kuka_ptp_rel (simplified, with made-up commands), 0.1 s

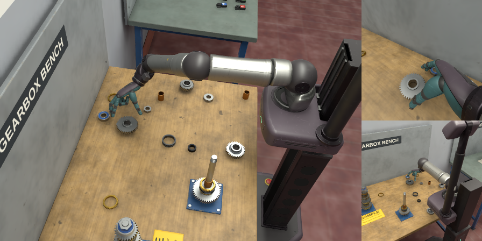R joints -6 87 -48 62 -65 -72 105, 684 -24 68, -14 51 -85, 97 25 0, 96, tips 15 -11 123, 24 105 125, 6 105 125, -10 40 66, -22 40 59. Torso joints 804. Base. Camera 389 967 1236, 4 -65 -76, -99 -14 6

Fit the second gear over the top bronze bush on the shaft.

PTP_REL {A1 -0.53, A2 1.03, A3 0.83, A4 -0.11, A5 0.85, A6 1.06, A7 -0.78}
